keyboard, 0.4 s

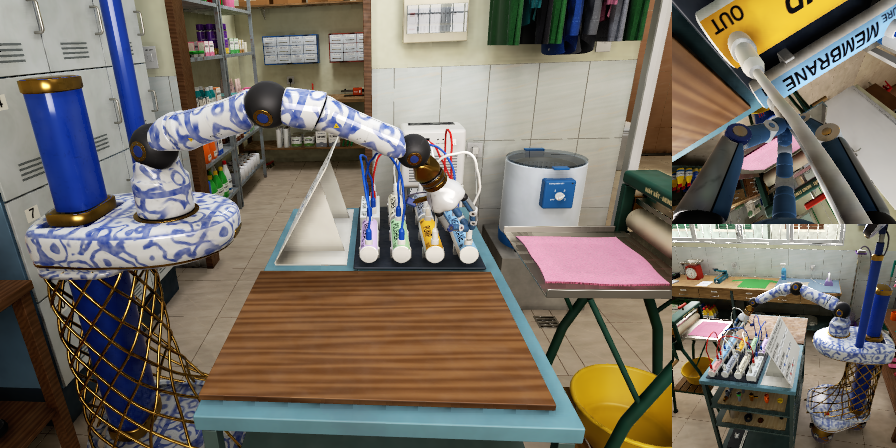R 301 429 1036, 57 80 20, 67 -59 45, 0, tips 0 -5 145, 9 4 148, -7 5 149. Base. Camera 1345, -1 37 93, 100 4 0

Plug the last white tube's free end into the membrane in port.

> d1 f6 x1
